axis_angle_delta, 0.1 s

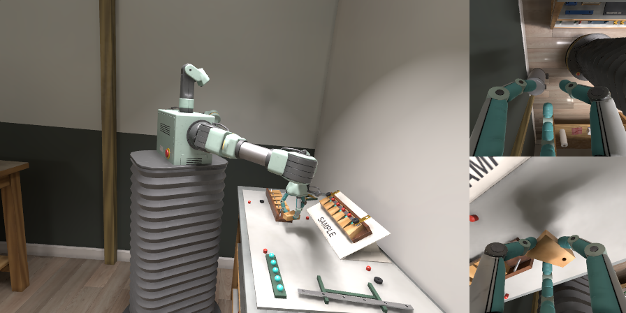R 404 -358 93, -1 1 -100, -100 -2 1, 41, tips 0 -29 145, 24 13 146, -26 14 146. L 354 384 198, 0 0 -100, 0 -100 0, 44, tips 0 30 147, 25 -15 146, -26 -15 147. Base. Camera -385 -1098 547, 52 83 -21, 86 -51 9

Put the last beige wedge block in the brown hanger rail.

right position: 3.5 6.2 0.7; rotation: 0.00 0.00 -1.00 15.0; gripper: 2.7; thumb: 0.0 1.4 -0.5; index: -2.2 -1.0 -1.0; middle: 2.1 -1.1 -0.9
left position: 0.0 0.0 0.0; rotation: -0.32 -0.93 -0.18 0.1; gripper: 4.4; thumb: 0.0 0.0 -0.1; index: 0.0 0.0 0.0; middle: 0.0 0.0 0.0
base: 0.0 0.0 0.0
